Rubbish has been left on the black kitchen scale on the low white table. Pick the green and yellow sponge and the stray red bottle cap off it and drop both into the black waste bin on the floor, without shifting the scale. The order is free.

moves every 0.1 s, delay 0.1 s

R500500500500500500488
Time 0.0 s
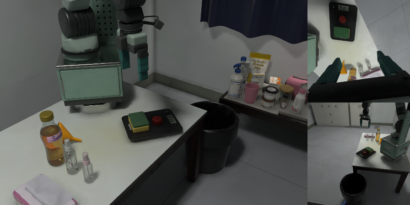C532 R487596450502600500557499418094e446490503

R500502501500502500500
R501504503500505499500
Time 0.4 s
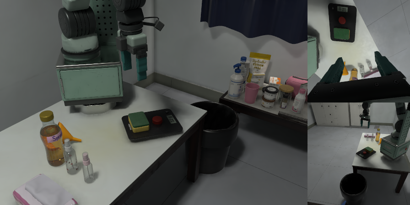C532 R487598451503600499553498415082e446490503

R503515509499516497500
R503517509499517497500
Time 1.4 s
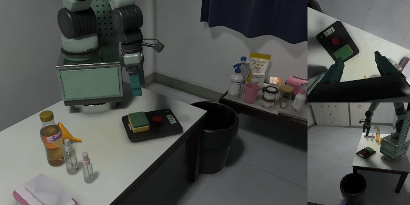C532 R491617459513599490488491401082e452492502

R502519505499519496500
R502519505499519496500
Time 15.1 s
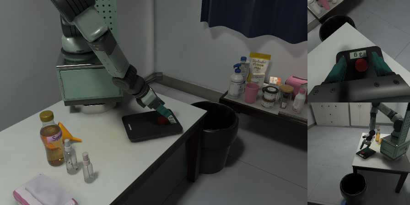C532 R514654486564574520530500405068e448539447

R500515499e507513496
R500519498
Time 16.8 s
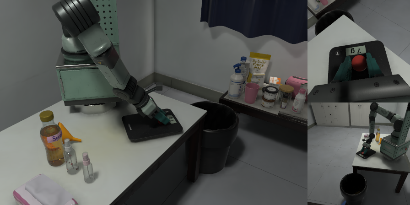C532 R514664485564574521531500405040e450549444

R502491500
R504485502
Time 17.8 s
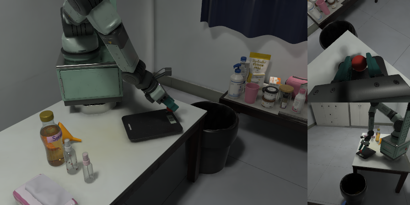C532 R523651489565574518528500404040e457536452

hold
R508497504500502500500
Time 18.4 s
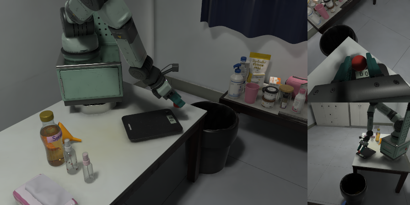C532 R531648493566574516523500403040e463533456

R544495528500506498500e545496532
R546498531500506499500e546500536
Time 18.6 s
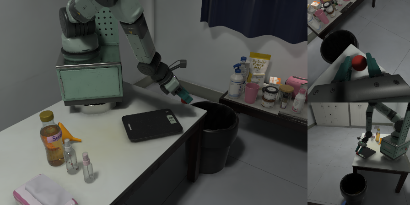C532 R540647499567573513520500402040e471532461

R544501532500506499500e543504536
R542505535500506499500e542509537
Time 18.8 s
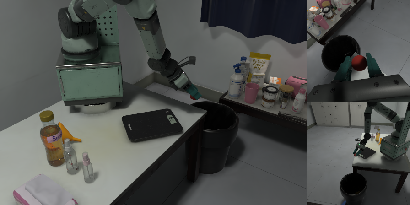C532 R550646506568572510515500401040e481532469

R538509536500506498500e539513537
R535514538500506498500e537517538
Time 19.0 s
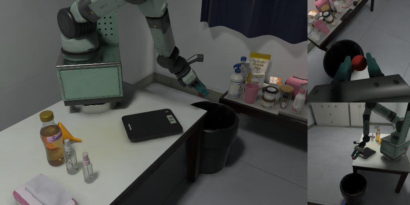C532 R559648513569572508511500401040e490534477

R534517539500506499500e536521539
R529521539500506499500e532525538
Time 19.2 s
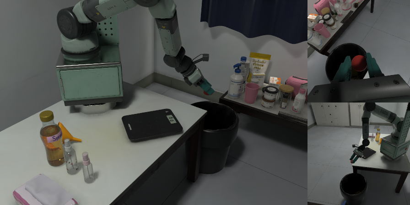C532 R566651522570571505506500400040e498537485

R524527540500506498500e530531537
R519533538500506498500e527537536
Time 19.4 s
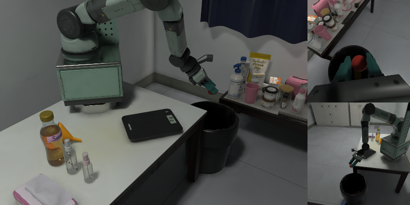C532 R572656530571570502502500400040e505542493

R514538534500505499500e523541533
R508544530500505499500
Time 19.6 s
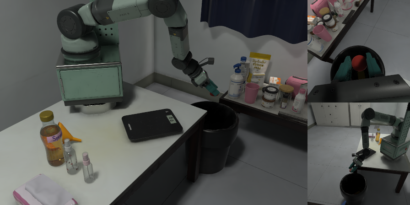C532 R576663538572570498498500400040e511550501

R504547523500506498500
R501545515500505498500
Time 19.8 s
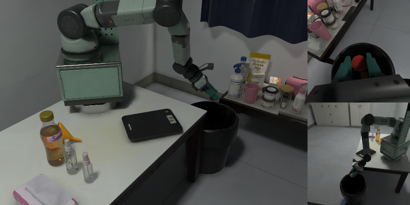C532 R578673544572569496494500400040e516560508

R500541510500504499500e506541516
R500531504500503499500
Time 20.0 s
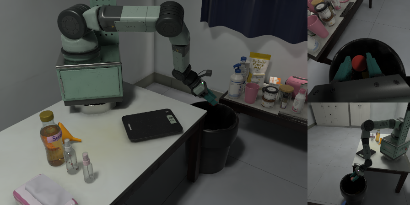C532 R578683547573568493490500401040e518571512

R500522501500502500500
R500512500500501500500
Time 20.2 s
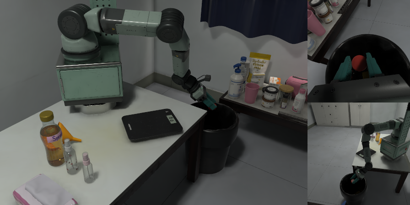C532 R578689548573568491488500401040e518578515

hold
hold
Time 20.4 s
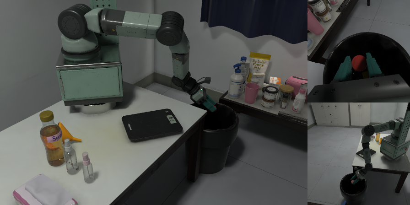C532 R578691548573568491487500401040e518581515

hold
R499500500500500500540
R500500500500500500540
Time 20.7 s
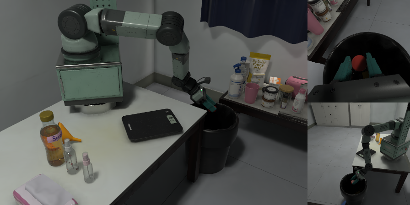C532 R578691548573568491487500401040e518581515

R500500500500500500540
R500500500500500500540
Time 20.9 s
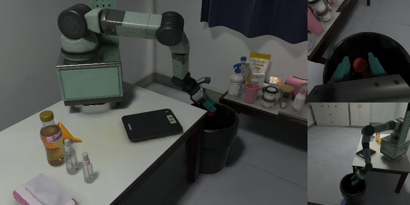C532 R578691548573568491487500401050e518581515

R500500500500500500530
hold
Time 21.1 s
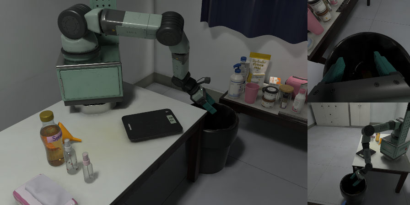C532 R578691548573568491487500401086e518581515

hold
hold
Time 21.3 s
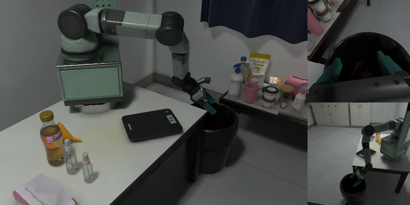C532 R578691548573568491487500401094e518581515

R499494500
R499484500
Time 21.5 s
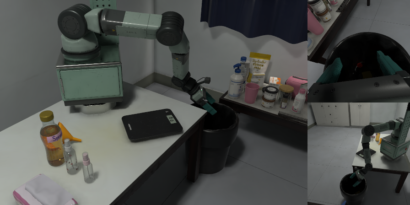C532 R578691548573568491487500401094e518581515

R496471500
R491460501e498461497
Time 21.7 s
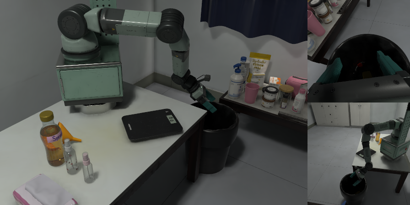C532 R577686548573568491487500401094e518578515

R483454503
R475454504
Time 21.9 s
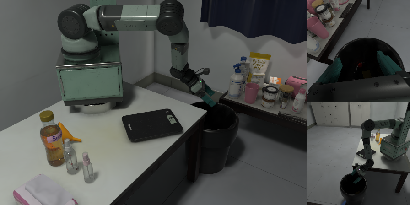C532 R575677548573567491487500401094e518570514

R473460503
R476471503
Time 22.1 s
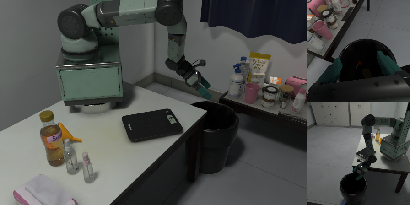C532 R569667549573568491487500401094e517560512

R483483502
R492492501
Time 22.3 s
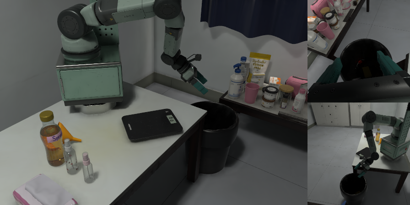C532 R564662550573568491487500401094e515554511

hold
hold
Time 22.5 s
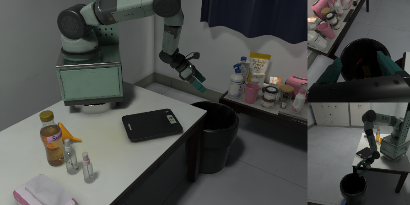C532 R563661550573568491487500401094e515552511

hold
hold
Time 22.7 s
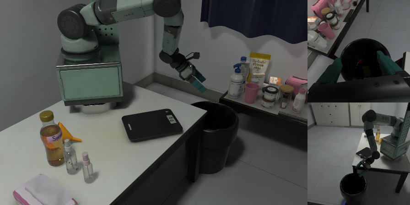C532 R563661550573568491487500401094e514552511

hold
hold
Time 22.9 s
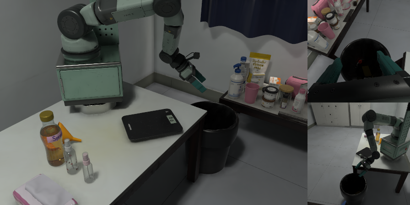C532 R563661550573568491487500401094e515552511

hold
hold
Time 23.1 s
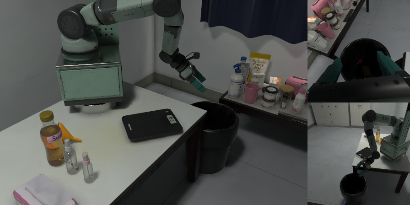C532 R563661550573568491487500401094e515552511

hold
hold
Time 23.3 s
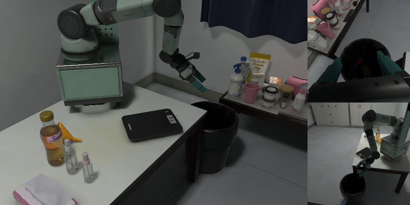C532 R563661550573568491487500401094e515552511

hold
hold
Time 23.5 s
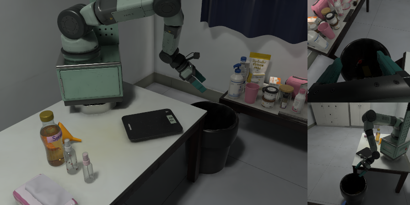C532 R563661550573568491487500401094e515552511

hold
hold
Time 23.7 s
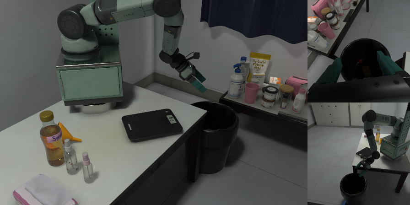C532 R563661550573568491487500401094e515552511

hold
hold
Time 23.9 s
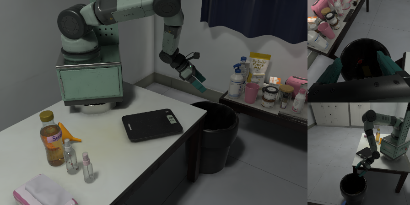C532 R563661550573568491487500401094e515552511

done
